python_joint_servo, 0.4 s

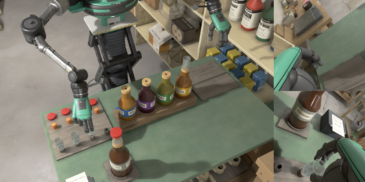R joints 80 54 -90 78 55 -53 53, 620 -351 111, 0 -1 -100, 96 -28 0, 27, tips 15 26 124, 24 68 125, 6 67 125, -9 41 57, -21 41 52. L joints 99 76 -92 107 -109 64 -140, 521 341 257, 0 -1 -100, -100 -7 0, 53, tips 15 -13 124, 24 -80 126, 7 -81 125, -10 -40 66, -22 -40 59. Torso joints 342. Base. Camera 1367 -437 1043, -65 27 -71, 41 91 -3
right.servo_j([1.395, 0.944, -1.575, 1.362, 0.962, -0.927, 0.927])
right.gripper.move(0.027)
right.move_thumb(0.015, 0.026, 0.124)
right.move_index(0.024, 0.068, 0.125)
right.move_middle(0.006, 0.067, 0.125)
right.move_ring(-0.009, 0.041, 0.057)
right.move_little(-0.021, 0.041, 0.052)
left.servo_j([1.729, 1.322, -1.601, 1.871, -1.909, 1.120, -2.443])
left.gripper.move(0.053)
left.move_thumb(0.015, -0.013, 0.124)
left.move_index(0.024, -0.080, 0.126)
left.move_middle(0.007, -0.081, 0.125)
left.move_ring(-0.010, -0.040, 0.066)
left.move_little(-0.022, -0.040, 0.059)
torso.move(0.342)
base.move(0.000, 0.000, 0.000)

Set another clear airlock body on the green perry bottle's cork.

right.servo_j([1.518, 0.869, -1.581, 1.394, 1.039, -1.033, 0.879])
right.gripper.move(0.012)
right.move_thumb(0.016, 0.037, 0.122)
right.move_index(0.023, 0.062, 0.124)
right.move_middle(0.006, 0.062, 0.124)
right.move_ring(-0.010, 0.043, 0.056)
right.move_little(-0.022, 0.041, 0.051)
left.servo_j([1.731, 1.323, -1.599, 1.872, -1.907, 1.122, -2.444])
left.move_index(0.024, -0.081, 0.126)
torso.move(0.341)
